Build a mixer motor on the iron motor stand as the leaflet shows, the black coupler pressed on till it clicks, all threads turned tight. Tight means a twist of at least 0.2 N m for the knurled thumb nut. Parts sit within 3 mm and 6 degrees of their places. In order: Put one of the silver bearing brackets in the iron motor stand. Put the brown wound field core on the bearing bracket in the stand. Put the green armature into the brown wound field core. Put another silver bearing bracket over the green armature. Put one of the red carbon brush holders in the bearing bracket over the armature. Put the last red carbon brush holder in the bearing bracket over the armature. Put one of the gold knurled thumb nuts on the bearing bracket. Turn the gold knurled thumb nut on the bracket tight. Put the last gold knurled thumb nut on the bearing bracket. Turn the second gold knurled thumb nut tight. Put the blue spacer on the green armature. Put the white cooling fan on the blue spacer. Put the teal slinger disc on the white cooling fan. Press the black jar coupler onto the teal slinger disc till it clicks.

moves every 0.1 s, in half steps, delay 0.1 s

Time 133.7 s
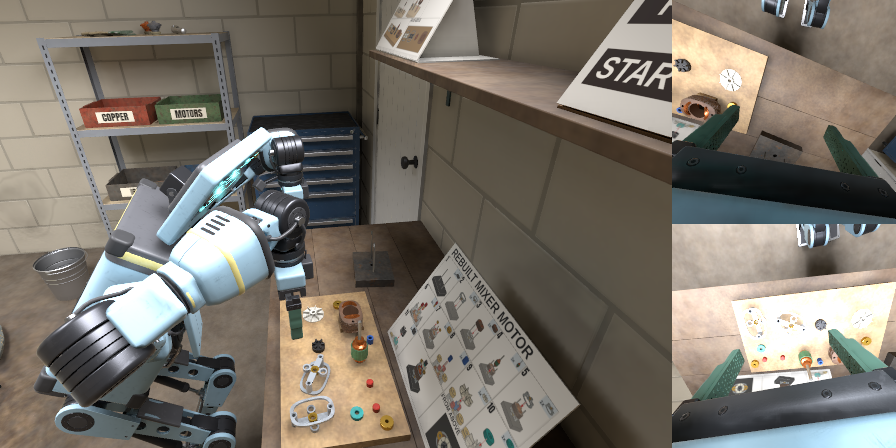C529 R478629389499600500474500596110e428591333 L469628480500600499474501597110e436599544

hold
R500498500 L500498500
R500490500e496488501 L498490500e508504499
R498480500e494476501 L498480498e511502496
R498472500e492468501 L500472498e509492494
R500464500e492462503 L500464500e505484495
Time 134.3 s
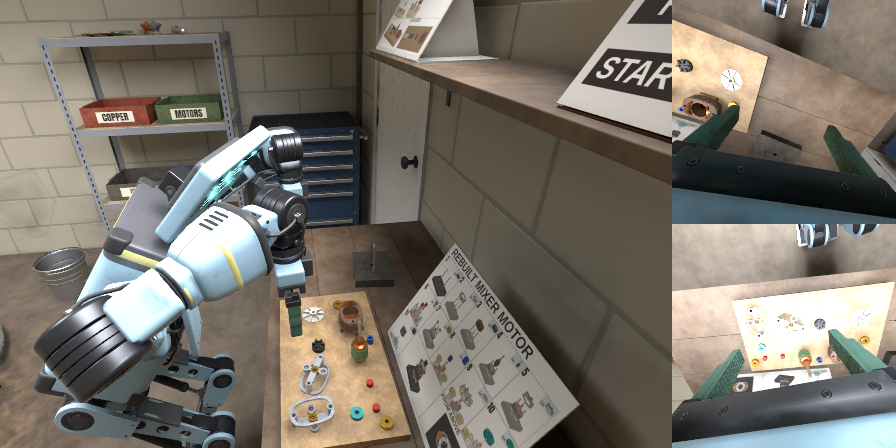C529 R478626389500600500474499596110e427588333 L469626480501600499474501597110e437599544

R500456500e493456505 L500456500e505478493
R500448500e493452505 L500448500e502472489
R500452500500500498500e492454503 L498450500e501468492
R500458500e492456503 L500458498e499468494
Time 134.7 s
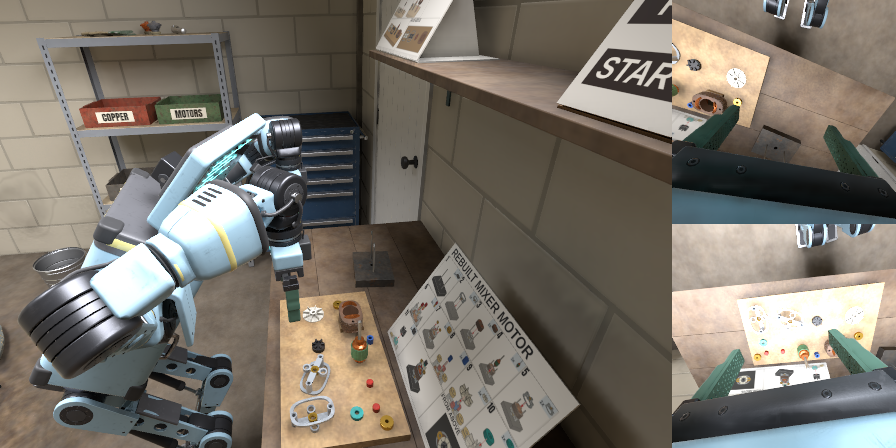C529 R478615389500600500474500596110e425576335 L469615480501600499474501597110e438592542

R500460500e494458503 L500462500e499470494
R500458500e494458503 L500460500500500498500e499470494
R500460500e494458503 L500460500e497468496
R498464500e496460501 L500464500e497468496
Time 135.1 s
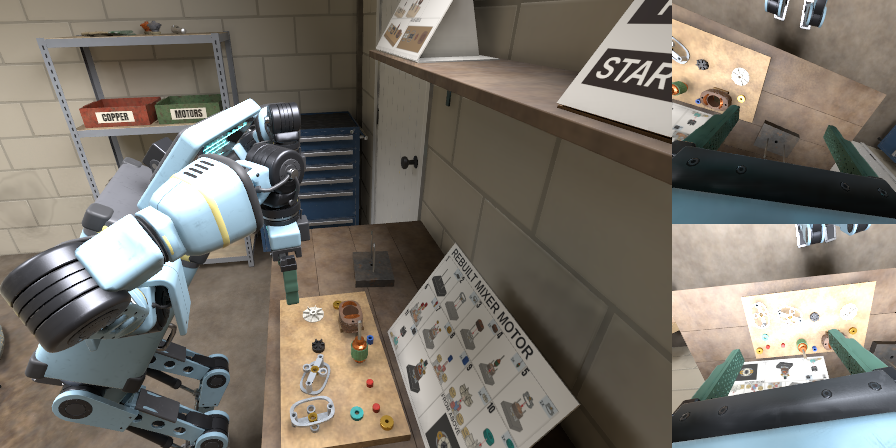C529 R478606389500600500474500596110e424567336 L469606480501600499474501597110e438586541

R500460500e496458501 L500460500e497464494
R500458500e494456503 L500458500e497462494
R500456500e494456503 L498456500e495460493
R498458500e494458503 L498458500e495460493
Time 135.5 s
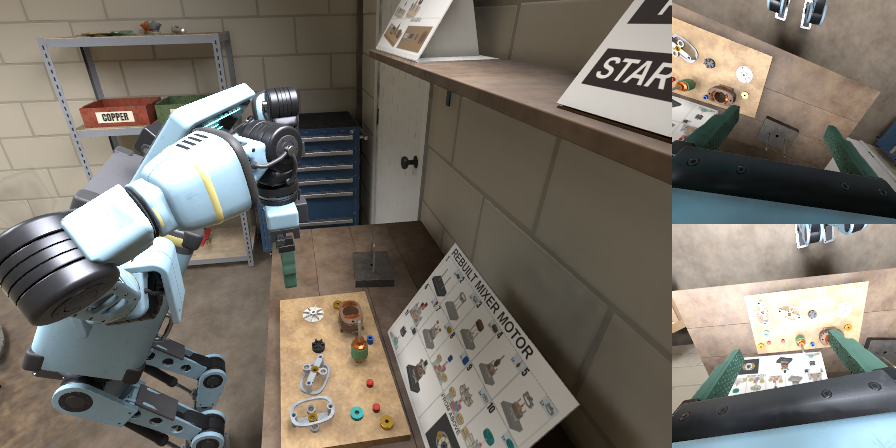C529 R478599388500600500474500596110e423560336 L469598480501600499474501597110e437580540

R498462500e494458501 L500462500e495462495
R500462500e494456501 L500462500502500500500e495460495
R500460500e494454501 L500458498e493458495
R500456500502500498500e492452501 L500456498e491456495
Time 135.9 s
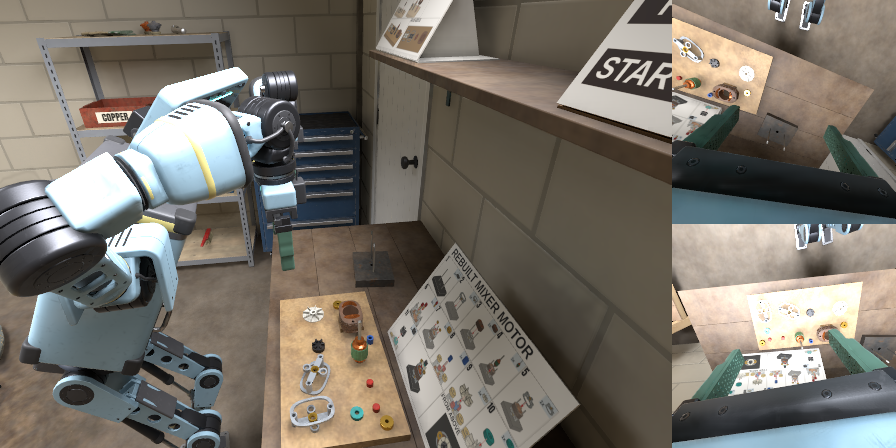C529 R478589389500600500474500596110e422548337 L468588480502600500474500597110e435569539

R500454498e490452502 L498456500e489456498
R500454498e492450503 L498456500500500498500e489456496
R498458500e492450503 L500456500e489458496
R498460500e492448503 L500458500e489458494
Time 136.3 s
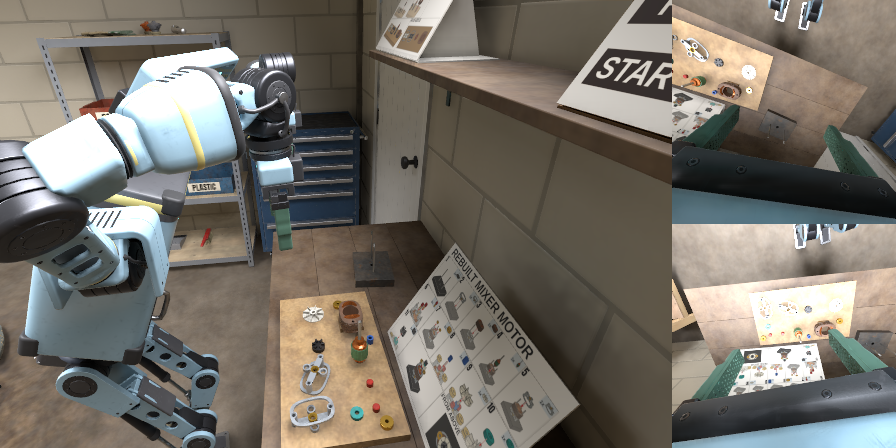C529 R477579388501600501474499596110e420537337 L468578480502600500474501597110e433559538

R498456500e493446505 L498456500e486456492
R500456500e491446506 L498456500e482454491
R500460500e491448508 L500460500e482456491
R500462500e491450508 L502464500e482460489
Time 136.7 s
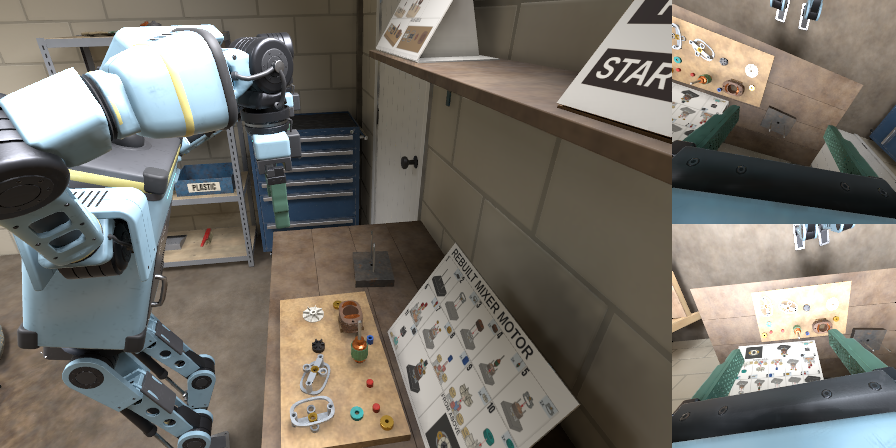C529 R477570388501600501474499596110e419529338 L468570480502600500474501597110e431552536

R502464502e492450510 L502466500e480462487
R502472502500500500500e494452509 L502474500e477466486
R504484501500500502500e498462511 L504484501500500502500e479476485
R506494501498500502500e502478510 L504494501e488488490
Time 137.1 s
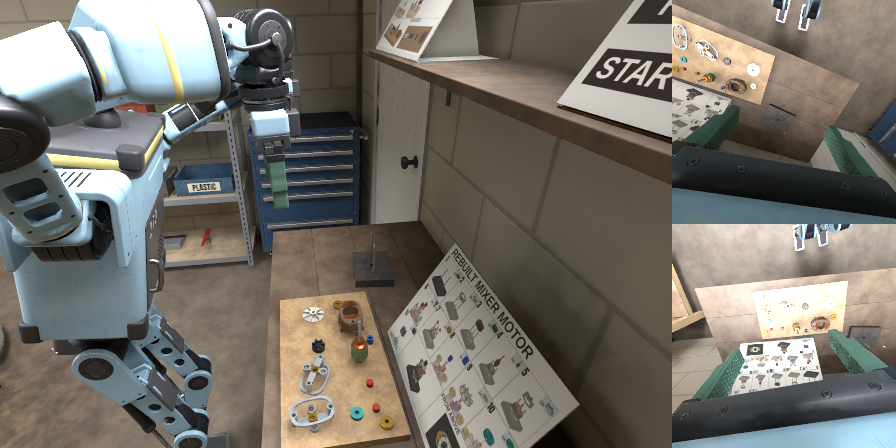C529 R477562388501600501474499596110e416516341 L468562480502600500474501597110e425542533

R506506501 L507508503499500504500e499502496
R504502501500500500500
hold
hold
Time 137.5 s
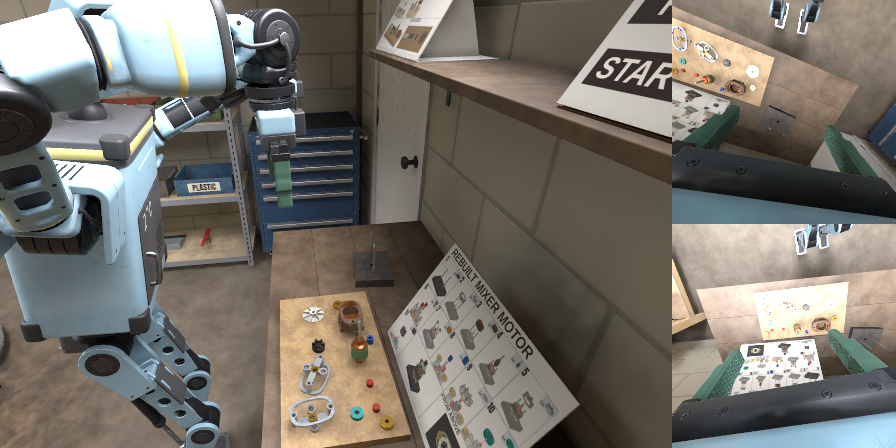C529 R479564389499600500474500596110e418515342 L470563480500600499474501597110e425543532

hold
B501500502
B505503511
B512507527
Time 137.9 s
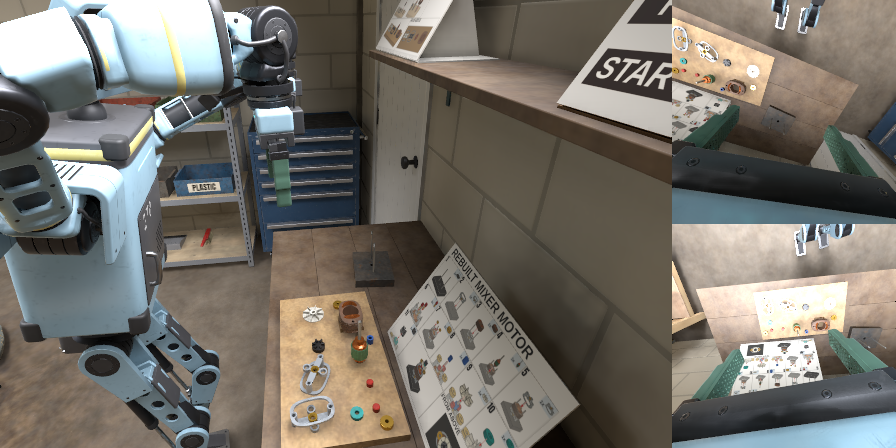C529 R478563389500600500474500596110e418515342 L469563480500600499474501597110e425543532

B519512544
B524515557
B527517564
B527517564
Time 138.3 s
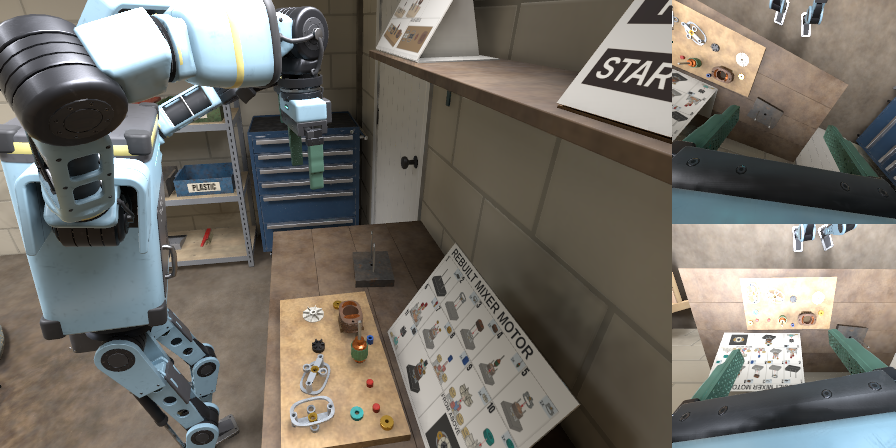C529 R490563409500600500462500593110e436515355 L470563498500600500463500593110e420543545

B524516558
B519513546
B513508530
B505503513
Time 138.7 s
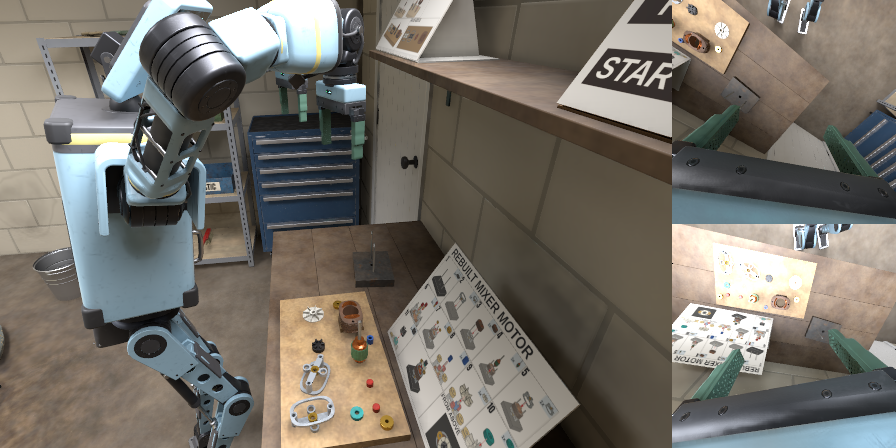C529 R504563441499600500447500585110e459515378 L469563526500600499447501585110e411543563

hold
hold
hold
hold
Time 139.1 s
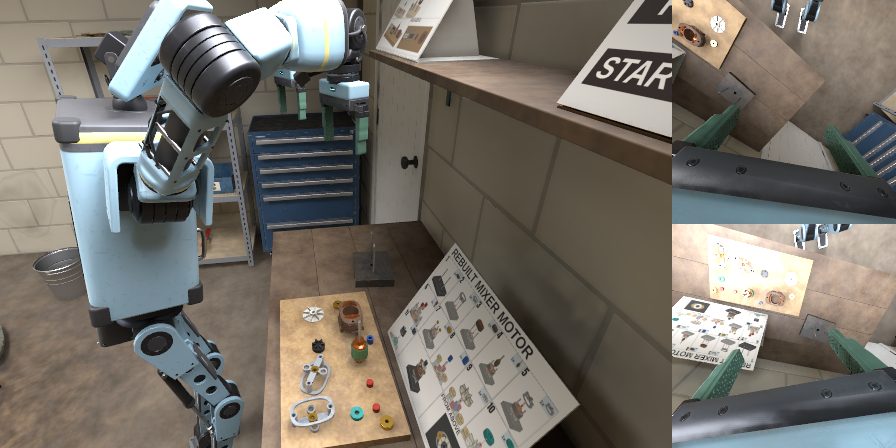C529 R505563444500600500445500584110e461515381 L467562528500600500446501584110e409543565

hold
hold
hold
hold
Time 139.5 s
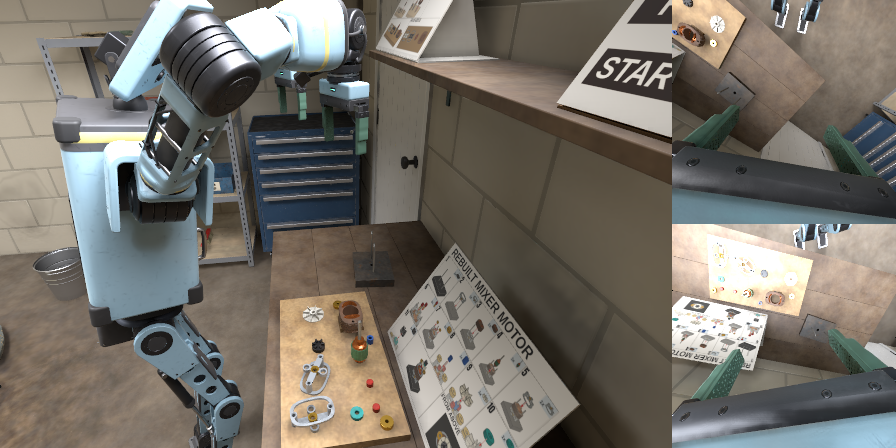C529 R505563445500600500445500584110e462515381 L468563529500600499446501584110e409543565

hold
R497516490500494500490e509520479
R494534473500486500500e518540460
R491558450500480500500e513556437
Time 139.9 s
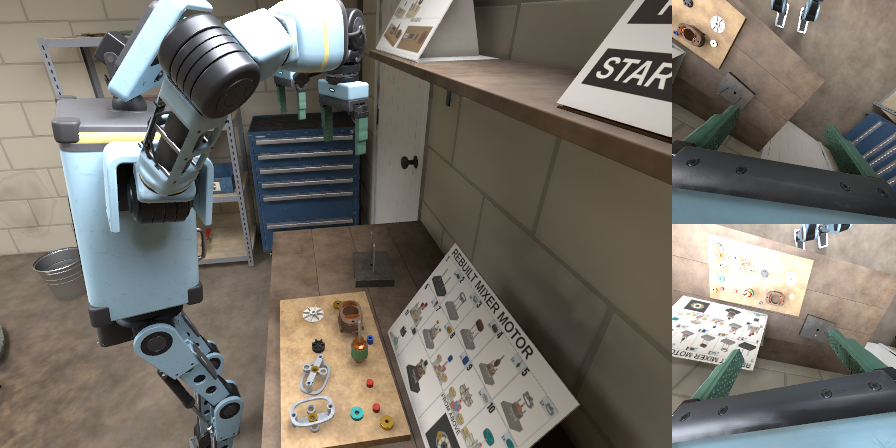C529 R504564444500600500444500583105e462517380 L467563529500600499446501584110e409543565

R487574435500472500500e507568424
R483588425500466500500e506590416
R483594421498464500500
R484588427498468500500
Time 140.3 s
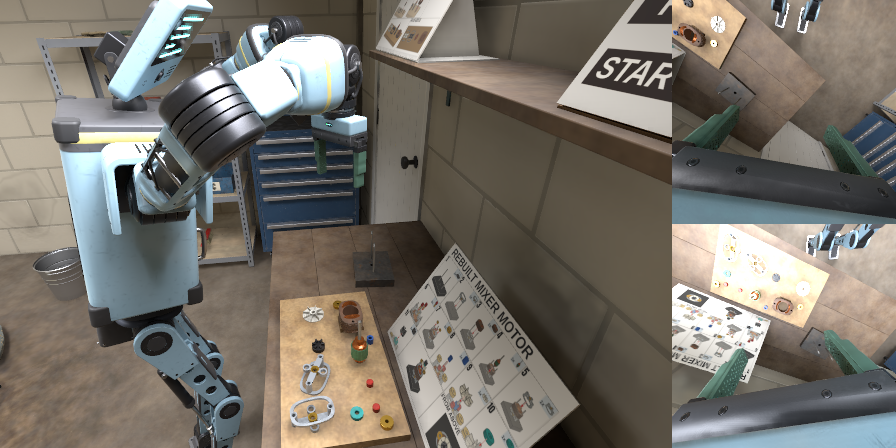C529 R501579431500600501428500570100e464532364 L467562529500600499446501584110e409542565

R485578435500472500500
R488566446500476502500
R491550462498482502500
R494534473498486500500
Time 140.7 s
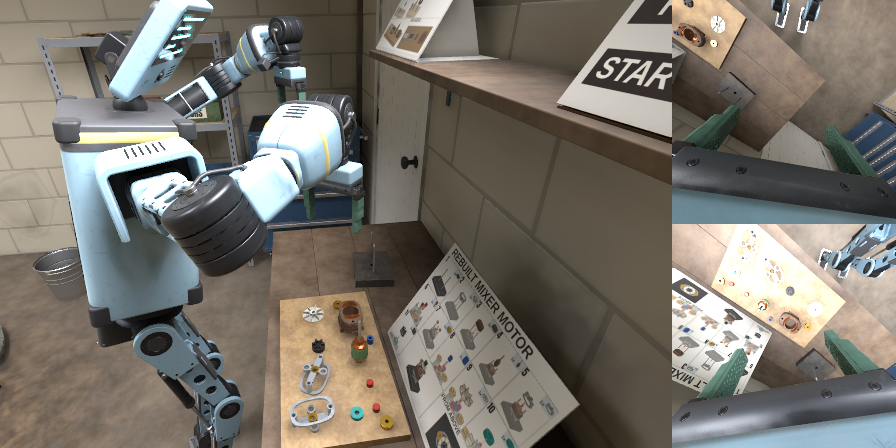C529 R498597418500600501415499552100e465560350 L467562529500600499446501584110e409543565

R495528479498488500500e510590501
R495528479498490500500e496560497
R494528475498492500500e485538492
R493530477498490500500e481534489
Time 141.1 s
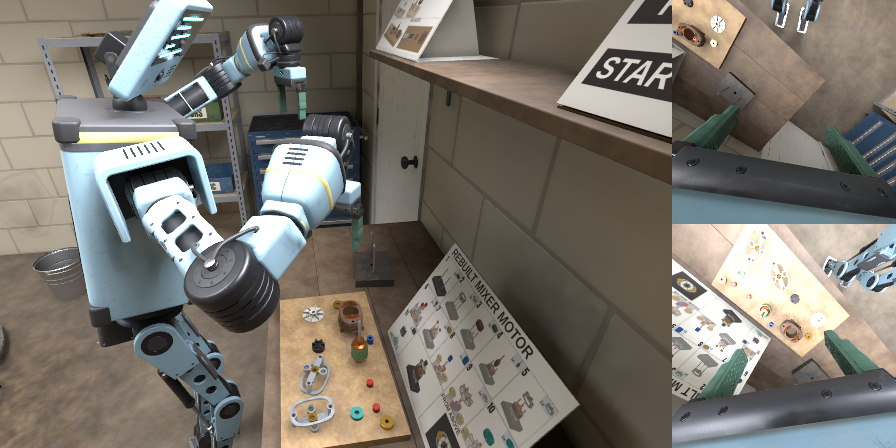C529 R497604413500600501410500544100e466580349 L467562529500600499446501584110e409542565

R494532475500488500500e476534486
R493544465500482500500e462544482
R490562454498478502500e451556479
R489568448500476500500e437558477
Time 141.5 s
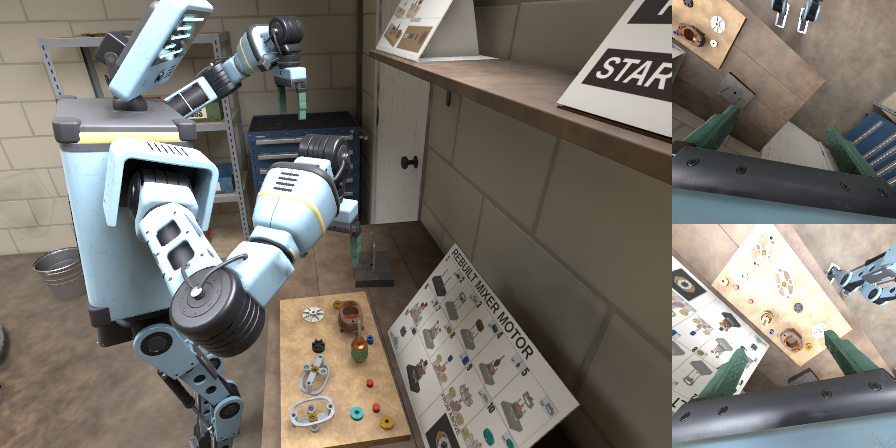C529 R495612406500600500406500535100e460589346 L467563529500600499445501584110e409543565

R485586437500472502500e419552472
R482594429500466500500e399548469
R483600425500464498500e394544477
R483604425500464498500
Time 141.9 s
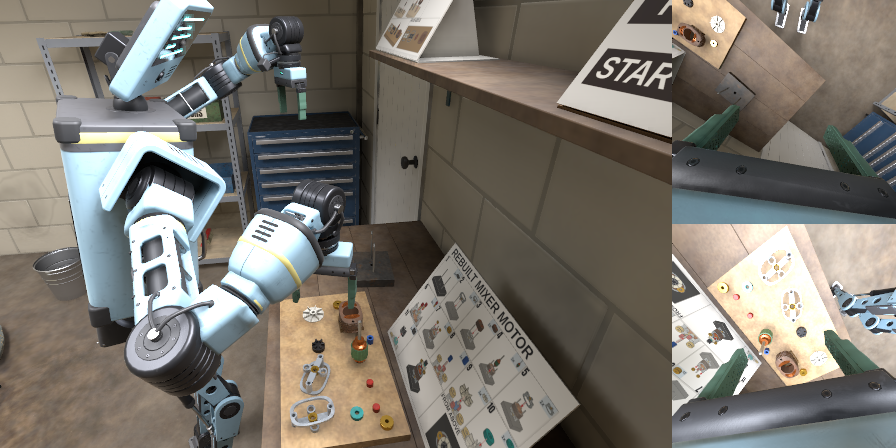C529 R491632391500600501401500511100e437603339 L467562529500600499446501584110e409542565

R482606427498466500500
R484604431498466500500
R486594441500470500500
R489580452500478500500
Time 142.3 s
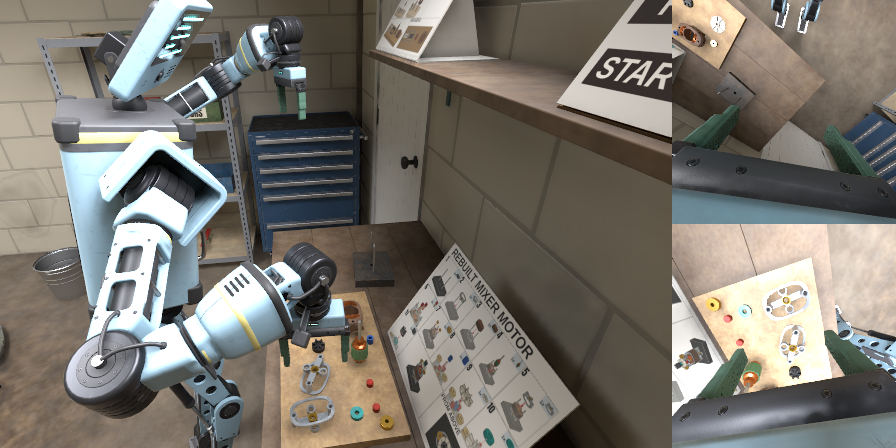C529 R487654375500600500401500485100e420609339 L467562529500600499446501584110e409543565

R492558469500486500500
R496540483500492498500
R499524494498496498500
R500512498
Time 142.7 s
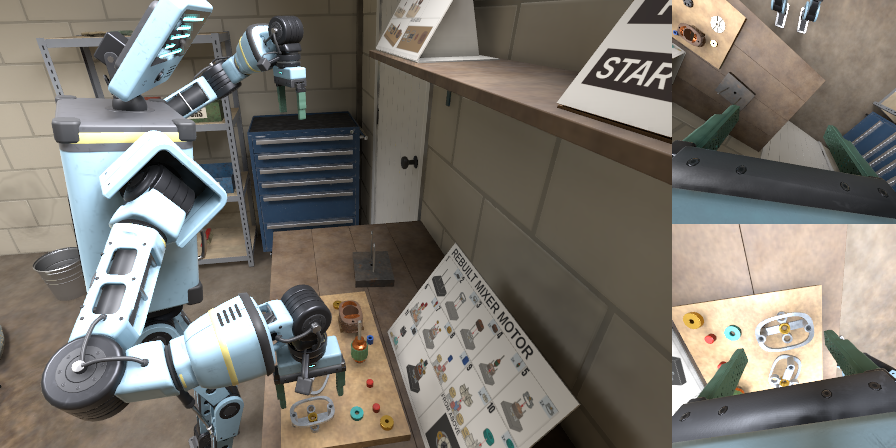C529 R486665369500600500403500476100e416610339 L467562529500600499446501584110e409542565

R502504500500500500500
hold
R500500500
hold
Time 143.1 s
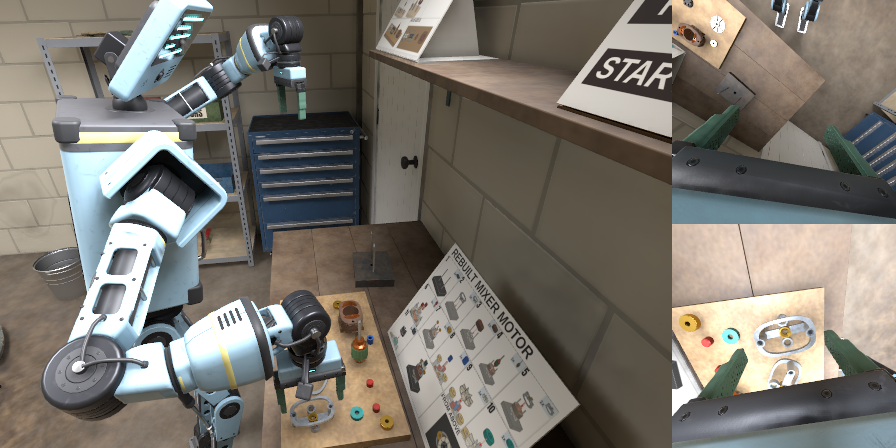C529 R486667369500600500403500476100e416610339 L467562529500600499446501584110e409542565

hold
R498518500500498500500
R496536499
R498538500
R500526498
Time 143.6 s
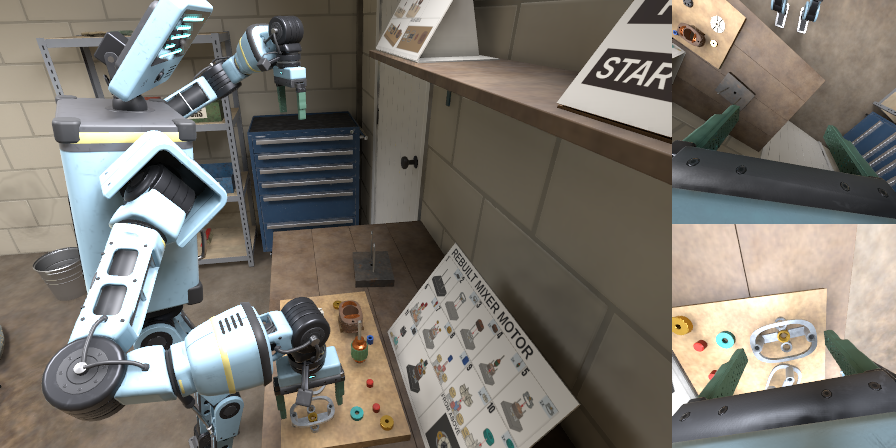C529 R485673369500600500403500475100e415611340 L467562529500600499446501584110e409543565

R500514500
hold
R500500500
hold
hold
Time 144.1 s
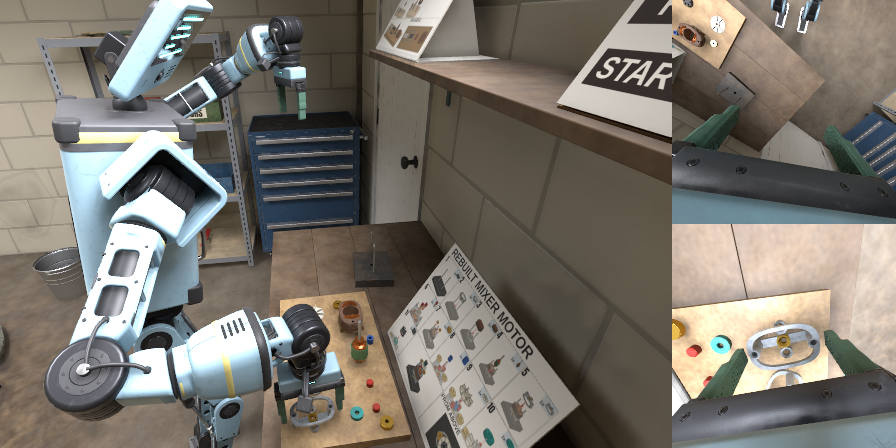C529 R485674369500600500403500475100e415612340 L467562529500600499446501584110e409542565

Re496522512
Re490546527
Re489562537
R500500498e490560539
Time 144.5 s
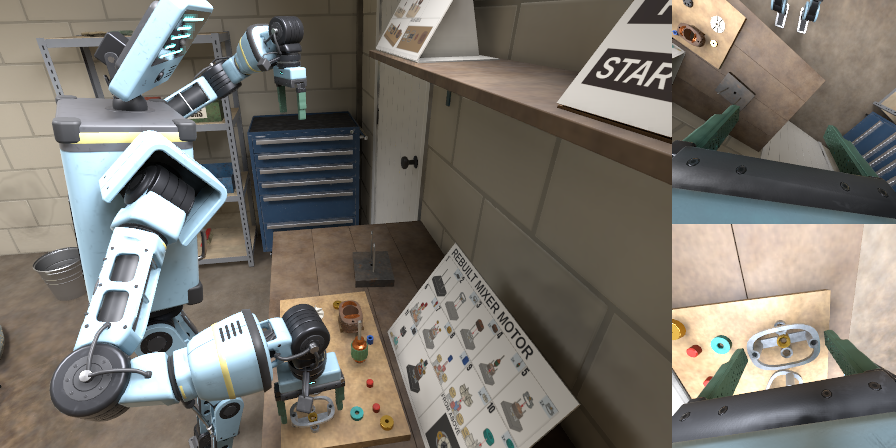C529 R485674369500600500403500475100e414617342 L467562529500600499446501584110e409543565

Re492558541
Re495558546
Re499556548
Re501538535
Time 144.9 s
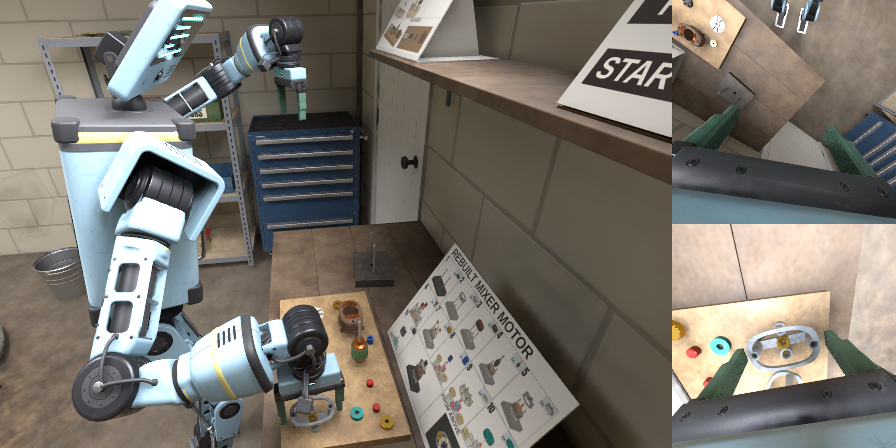C529 R486674369500600500403500475100e412633354 L467562529500600500446501584110e409542565

hold
hold
hold
hold
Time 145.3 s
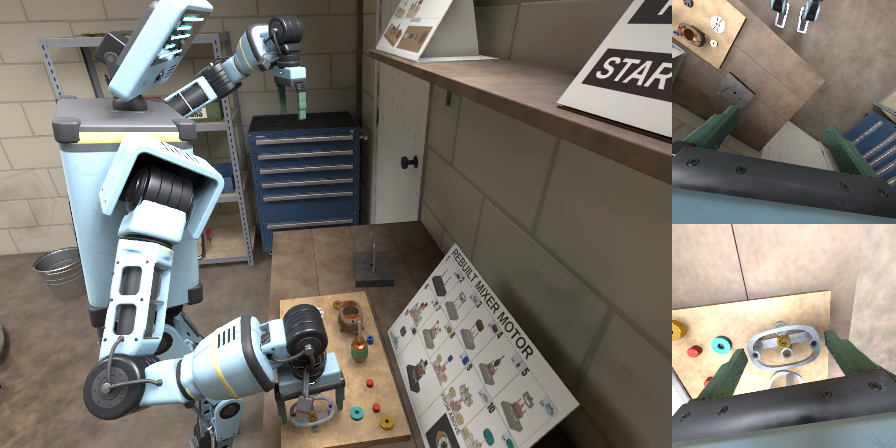C529 R486674369500600500403500475100e412635356 L467562529500600500446501584110e409542565

R500500500500500500474
hold
hold
hold
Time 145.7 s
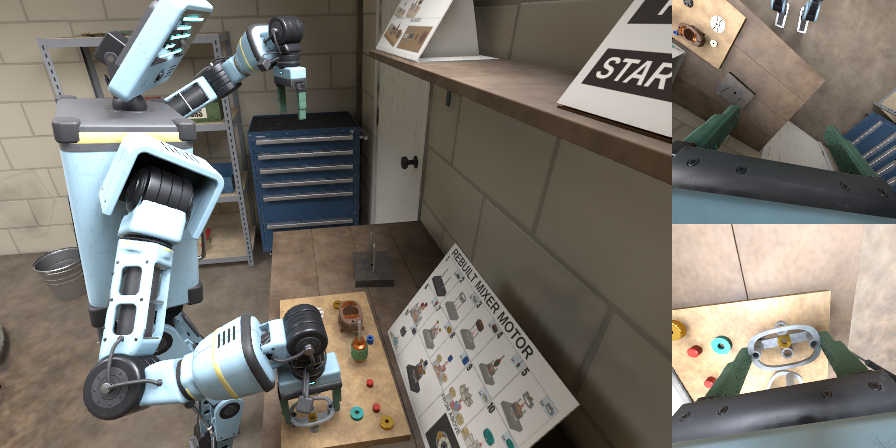C529 R486674369500600500403500475087e412634356 L467562529500600499446501584110e409542565

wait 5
R500486502e503490490
R499464504e512472475
R504438513500504500500e524452459
R508416527500512500500e536436449
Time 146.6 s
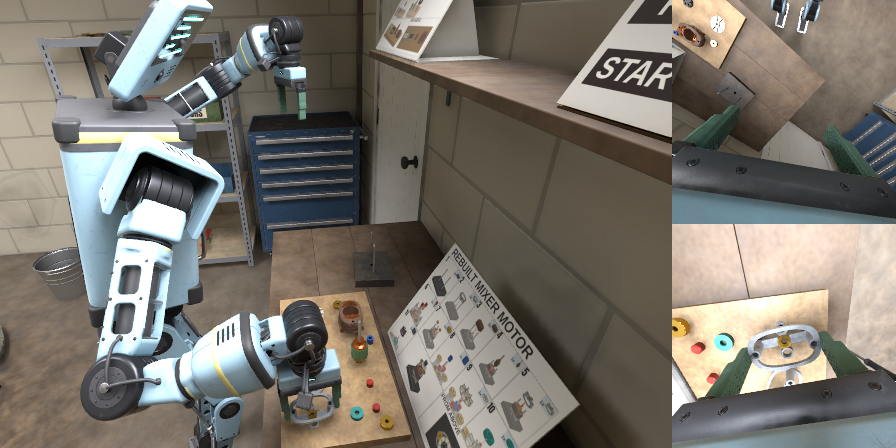C529 R486671369500600500403500475087e413632353 L467562529500600499446501584110e409542565

R515408551500520500500e560422448
R522410574500528502500e580434463
R527420593502536502500e600458490
R532432604502540500500
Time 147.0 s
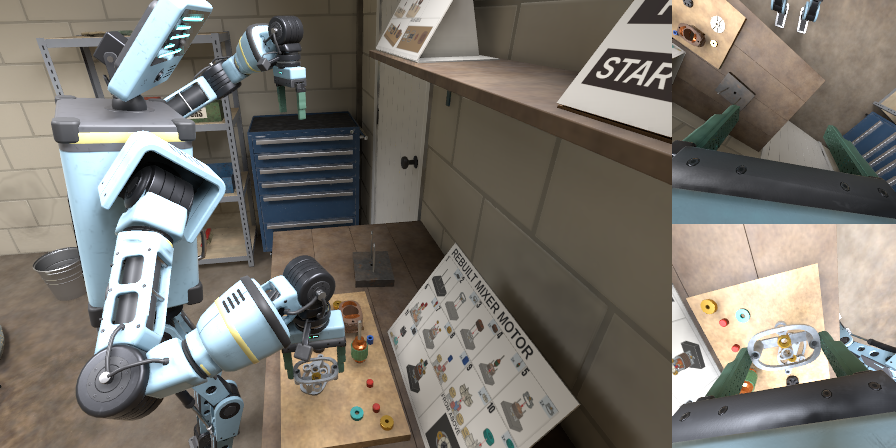C529 R489652379500600499401500489087e425617343 L467562529500600500446501584110e409542565

R534444612500544500500
R536452616500546500500
R527468591502536500500
R517484553502522498500
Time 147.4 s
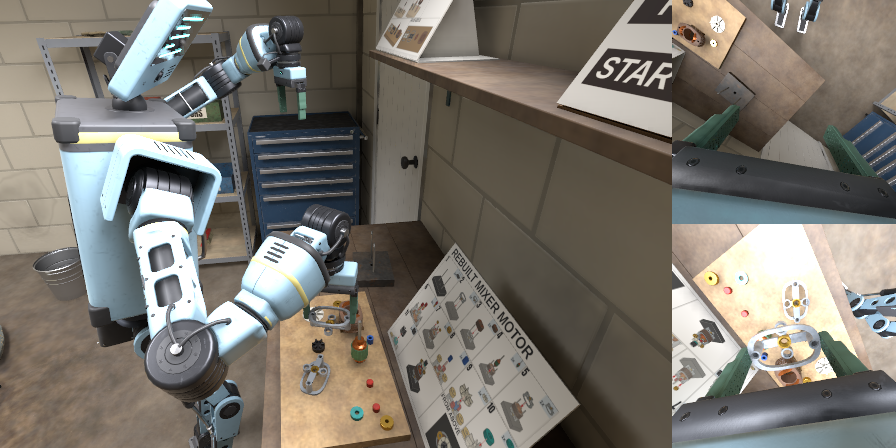C529 R497639405500600498403500523087e455604347 L467562529500600500446501584110e409542565

R512492532502514498500
R510494528502512498500
R510494528502510500500
R508494527502510500500
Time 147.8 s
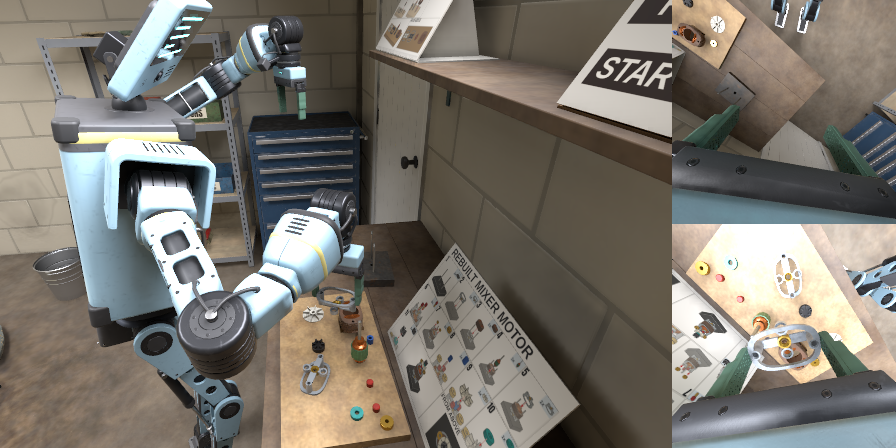C529 R499637412500600499406500533087e460598348 L467562529500600500446501584110e409542565

R508494527500510500500
R508494525500512500500e527456510
R509494523502512500500e522484515
R510496530502512500500
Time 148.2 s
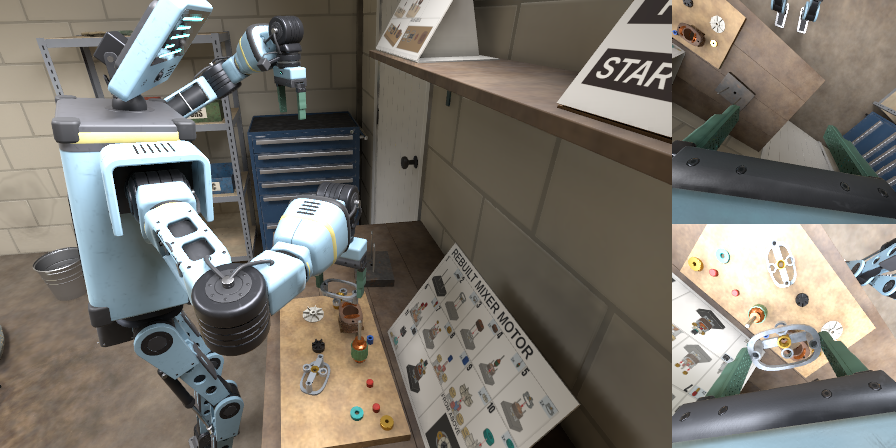C529 R501636418500600499409500540087e466588350 L467562529500600500446501584110e409542565

R513496538500516500500
R516494545500518500500
R515494549500518498500
R515494549500518498500
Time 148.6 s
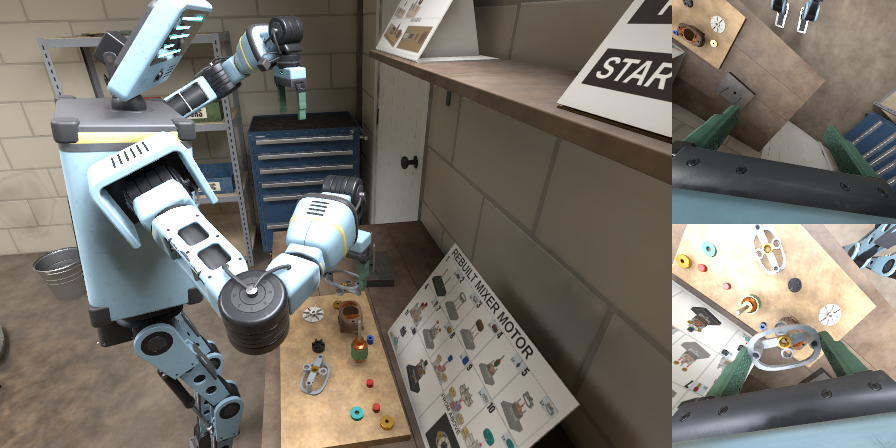C529 R504635427499600500414499552087e473601361 L467562529500600500446501584110e409542565

R518496559500524500500
R528496587500536500500e551542596
R536496614500544500500e560520614
R538498627500548500500e558502617
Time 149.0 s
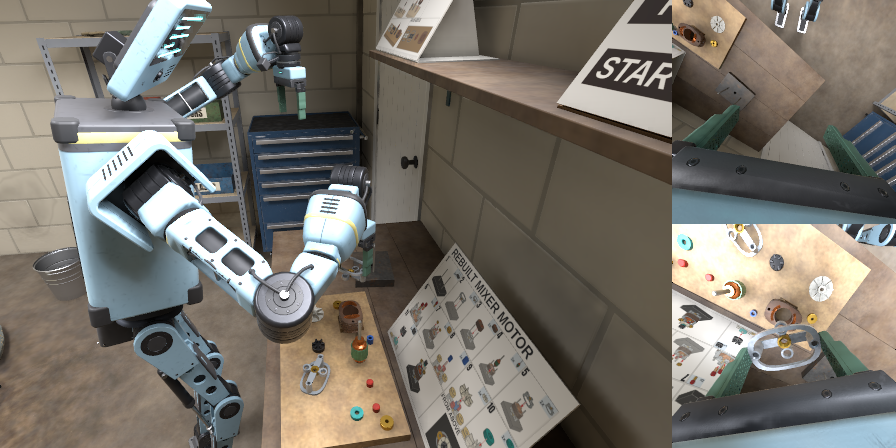C529 R509634443500600500428500570087e484609381 L467562529500600500446501584110e409543565

R538500627502550498500e546498618
R537506624502550498500e531504620
R539510623502548498500e521502624
R541516623502548498500
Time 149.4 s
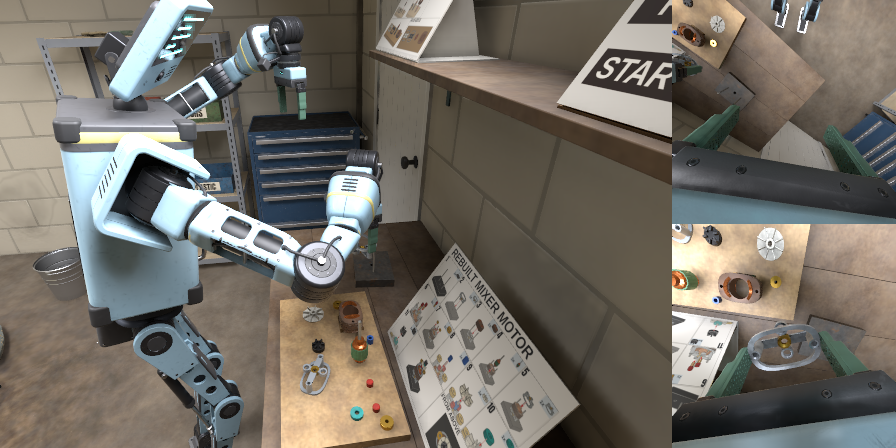C529 R517635470499600499458500591087e492609407 L467562529500600500446501584110e409542565

R537522619502546498500
R532526604500540498500e502480597
R527526583502534498500e504468569
R519524553502524498500e500480544
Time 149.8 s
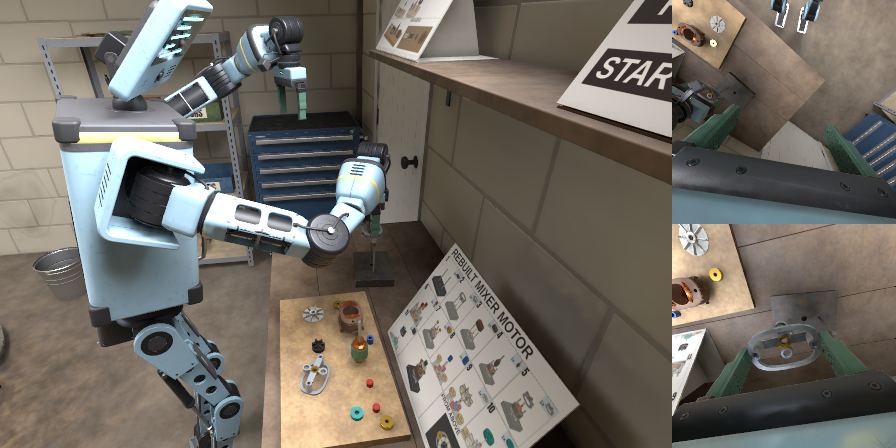C529 R523638492500600499485501599087e492606426 L467563529500600499446501584110e409542565

R512522530502514500500
R506518513
R503512507
hold
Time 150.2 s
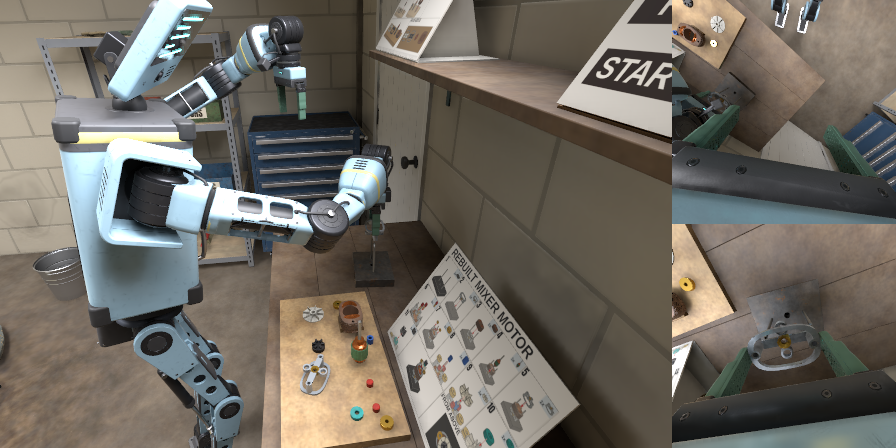C529 R526643500500600499498501600087e492604433 L467562529500600500446501584110e409542565

hold
hold
R500500498
hold
hold
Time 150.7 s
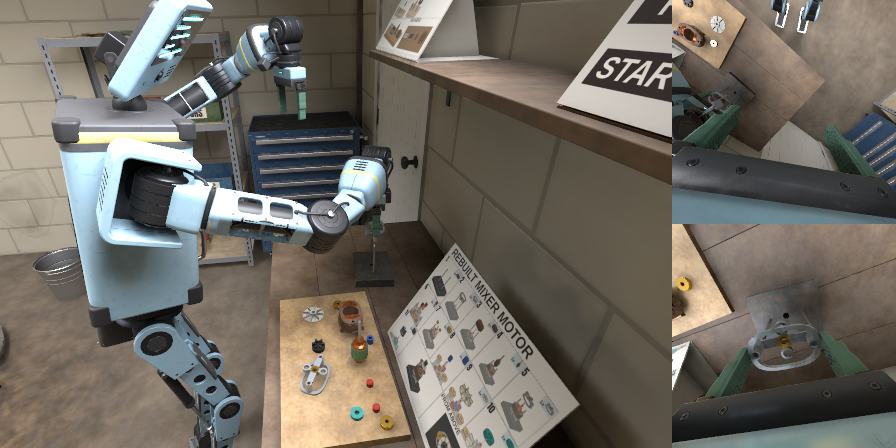C529 R526644501500600500498500600087e492604433 L467562529500600499446501584110e409542565

hold
R500500502
R497504504
R497506506500498500500
R497508506
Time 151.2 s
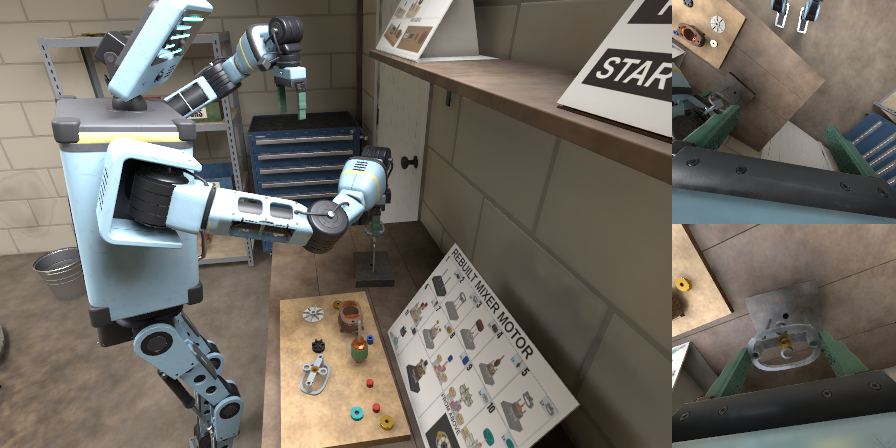C529 R526644501500600500497500600087e492604434 L467562529500600499446501584110e409542565

R497508504
R497508504
R500510502
R500510500
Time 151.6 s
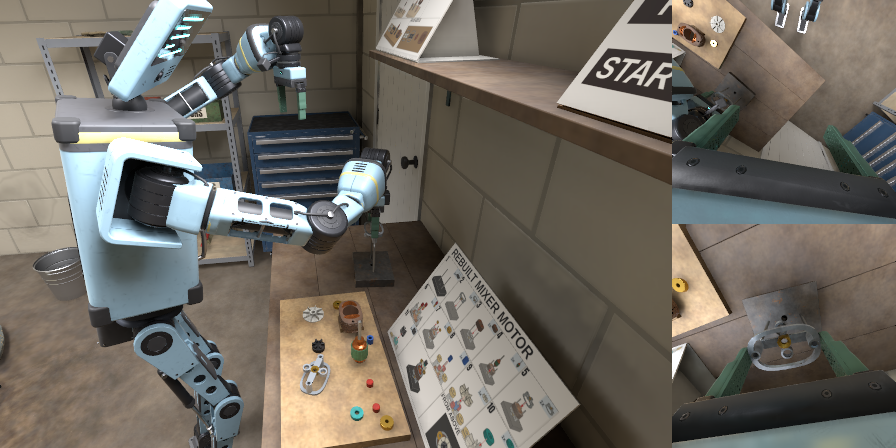C529 R525646502500600500497500600087e491605434 L467562529500600499446501584110e409542565

R500510500
R500508500
R500508500
hold
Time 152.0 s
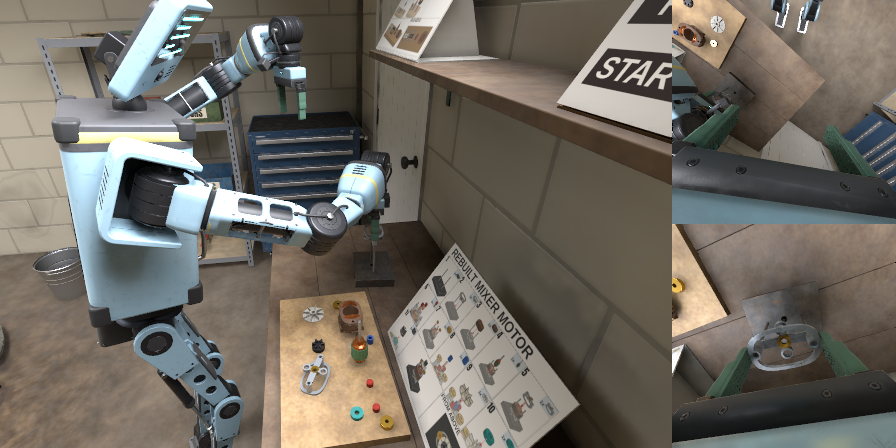C529 R525648502500600500497500600087e491606434 L467562529500600499446501584110e409542565

hold
hold
R500512500
R500526500
R500540500
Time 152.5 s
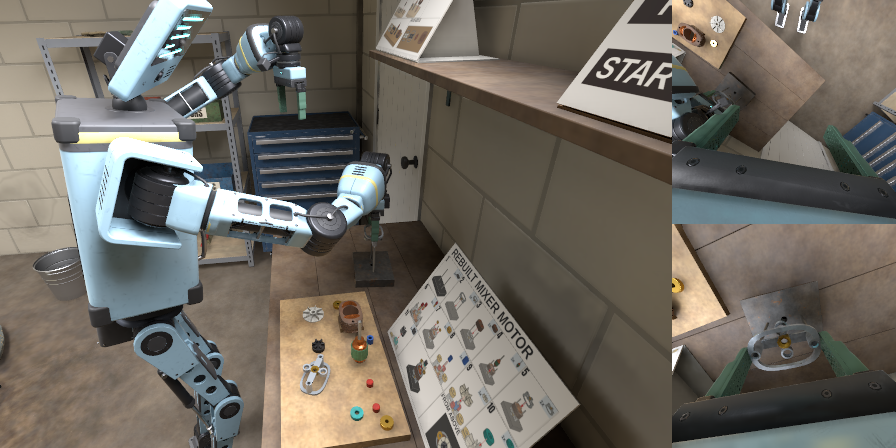C529 R525649502500600500497500600087e491606434 L467562529500600500446501584110e409542565

R500546500
R500554500
R500554500
R500554500
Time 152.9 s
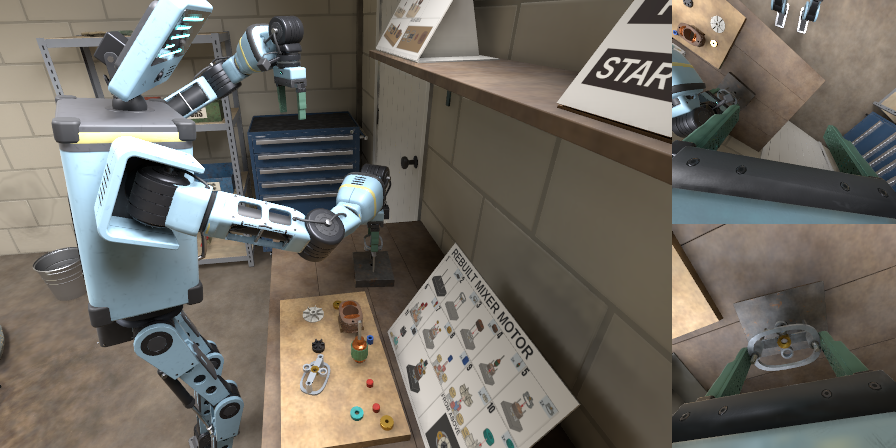C529 R525659502500600500497500600087e489610434 L467562529500600499446501584110e409542565

R500550500
R500542500
R500532500
R500520500
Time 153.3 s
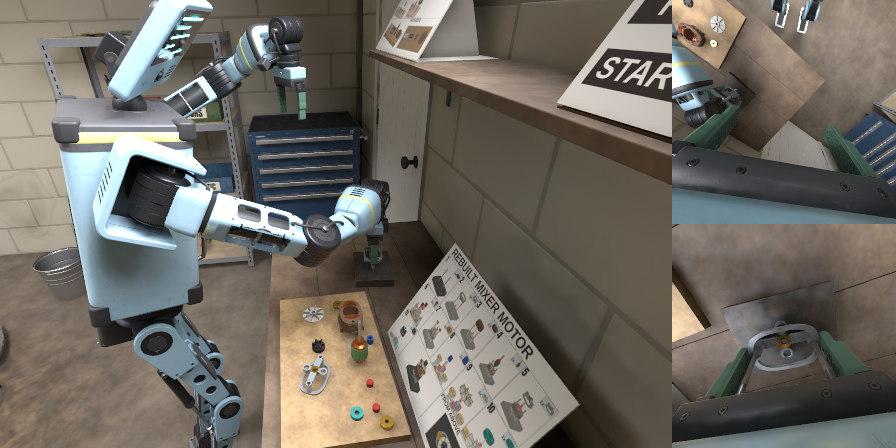C529 R525670502500600500497500600087e486615435 L467562529500600500446501584110e409542565

R500512500
R500504500
hold
hold
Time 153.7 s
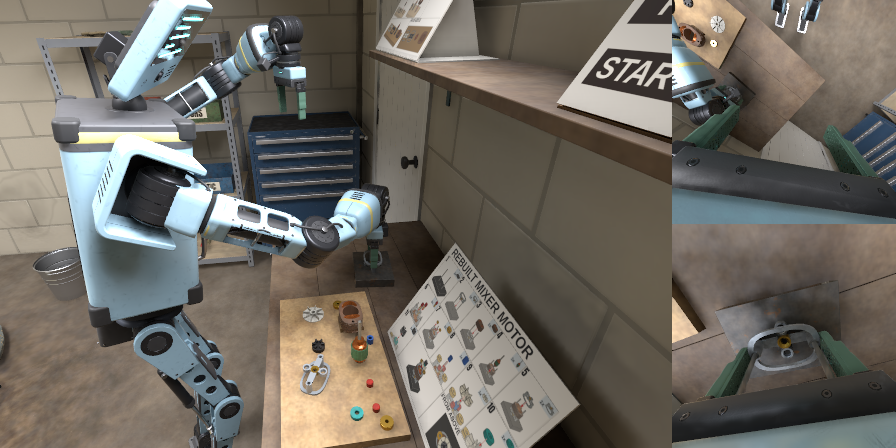C529 R525673502500600500497500600087e486615436 L467562529500600499446501584110e409542565

R500502500500500502513
hold
hold
hold
hold
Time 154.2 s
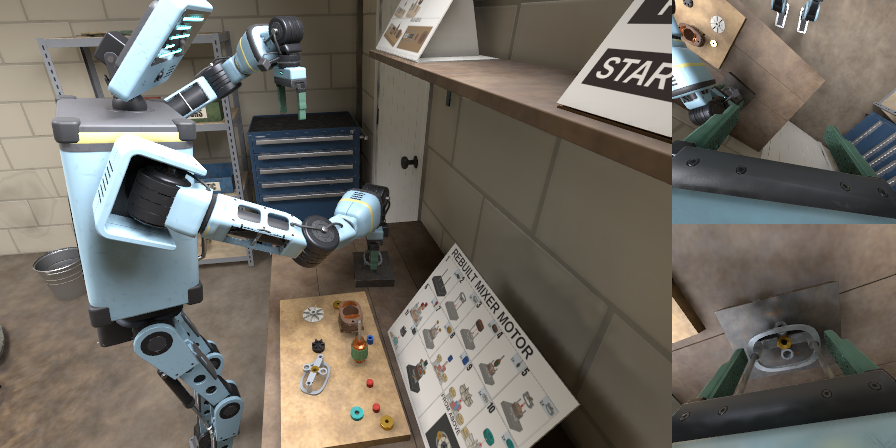C529 R525673502499600499497501600100e486615436 L467562529500600499446501584110e409542565

hold
R500490500
R500470500
R500448500
R500430500e518472490
